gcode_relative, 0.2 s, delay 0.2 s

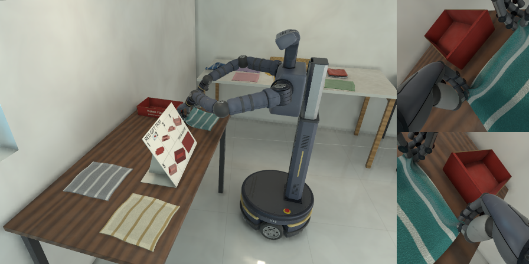R 677 -92 833, -3 -1 -100, 92 38 -3, 0, tips 16 44 121, 20 59 126, 4 55 124, -12 51 122, -27 53 109. L 682 100 833, 0 0 -100, -93 36 0, 0, tips 17 -43 122, 21 -57 125, 4 -55 124, -13 -52 122, -28 -54 110. Base. Camera 58 1694 1703, 27 -82 -50, -95 -31 -1

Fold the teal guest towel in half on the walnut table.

T1 G91 G1 X-0.3 Y-0.1 Z0.5
T2 G91 G1 X-0.2 Y0.0 Z0.4
T2 M100 (thumb) 0.3 -1.1 -0.3
T2 M100 (ring) 0.0 0.9 0.0
